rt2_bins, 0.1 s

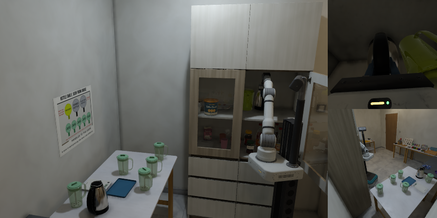R -224 -601 642, -16 -33 -93, 92 -40 -1, 33. Base. Camera 1235 1852 1255, -17 -95 -27, -98 18 -1

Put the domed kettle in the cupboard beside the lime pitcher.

0 128 128 123 129 127 128 116 128 128 128
